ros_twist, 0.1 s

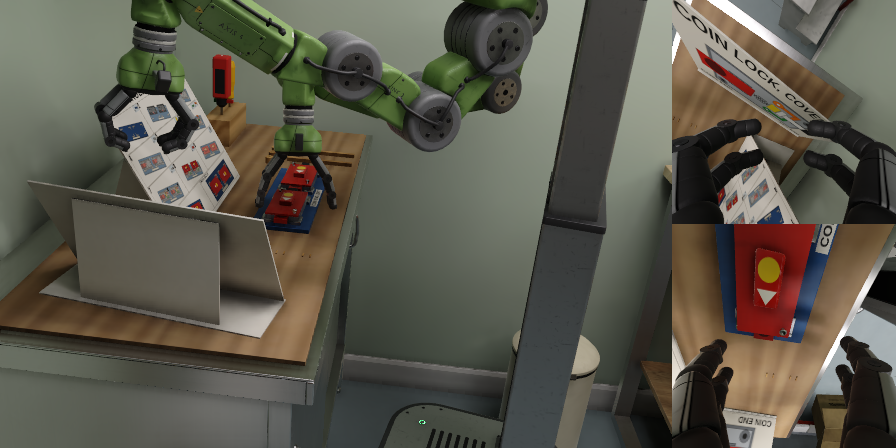R 407 211 76, -8 19 -98, -91 -40 0, 126, tips 18 -72 147, 18 72 148, -18 71 148, -18 -71 147. L 522 559 265, 11 9 -99, 75 65 14, 45, tips 18 31 131, 18 -30 131, -18 -30 131, -18 29 130. Base. Camera -54 1448 621, 26 -87 -41, -95 -32 6

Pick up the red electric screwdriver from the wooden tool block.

right_twist: {linear: {x: 0.000, y: 0.000, z: 0.000}, angular: {x: 0.00, y: 0.00, z: 0.00}}
right_gripper: {position: 0.126}
right_thumb: {thumb_x: 0.000, thumb_y: 0.000, thumb_z: 0.000}
right_index: {index_x: 0.000, index_y: 0.000, index_z: 0.000}
right_middle: {middle_x: 0.000, middle_y: 0.000, middle_z: 0.000}
right_ring: {ring_x: 0.000, ring_y: 0.000, ring_z: 0.000}
left_twist: {linear: {x: 0.000, y: 0.000, z: 0.000}, angular: {x: 0.00, y: 0.00, z: 0.00}}
left_gripper: {position: 0.045}
left_thumb: {thumb_x: 0.000, thumb_y: 0.000, thumb_z: 0.000}
left_index: {index_x: 0.000, index_y: 0.000, index_z: 0.000}
left_middle: {middle_x: 0.000, middle_y: 0.000, middle_z: 0.000}
left_ring: {ring_x: 0.000, ring_y: 0.000, ring_z: 0.000}
cmd_vel: {linear: {x: 0.000, y: 0.000}, angular: {z: 0.00}}
